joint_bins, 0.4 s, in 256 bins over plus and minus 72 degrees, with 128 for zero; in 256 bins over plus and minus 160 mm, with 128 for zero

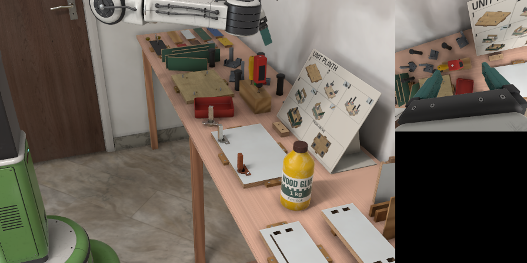R joints 37 86 -94 121 61 -78 -90, 869 162 320, 41 15 -90, -1 -98 -18, 94. Torso joints 553. Camera 204 -1327 864, 23 83 -51, 96 -28 -3

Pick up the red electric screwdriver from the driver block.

119 127 127 121 126 129 126 255 128
